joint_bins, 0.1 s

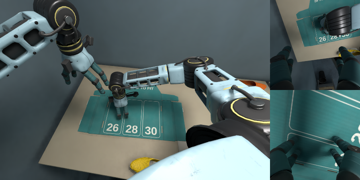R joints 60 42 -87 94 -114 75 75, 452 -180 16, 0 0 -100, -94 35 0, 83, tips 19 -48 131, 19 51 131, -19 49 131, -19 -47 131. L joints 93 0 -79 73 -90 102 -68, 455 -71 303, 0 0 -100, -78 -62 0, 112, tips 19 66 131, 19 -66 131, -19 -66 131, -19 66 131. Torso joints 811. Base. Head -34 52. Camera 113 -44 644, 51 -34 -79, -55 -83 0

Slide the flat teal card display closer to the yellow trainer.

129 123 128 122 129 129 127 186 128 128 128 128 128 128 128 128 128 128 128 128 128 128 128 128 128 128 128 255 128 128 128 128 128 128 128 128 128 128 128 128 128 128 128 128 128 128
